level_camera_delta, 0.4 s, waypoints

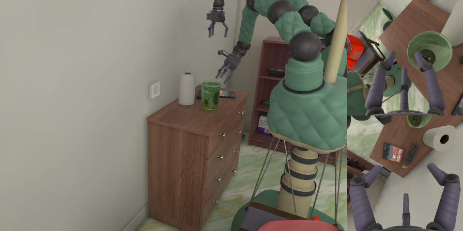R 263 232 1802, 0 100 0, -73 0 -69, 102. L 285 433 1596, -54 71 -46, -67 -3 74, 51. Camera 627, 1 39 92, 100 -3 0

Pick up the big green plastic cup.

R500500500500500500500 L486571490500501501500
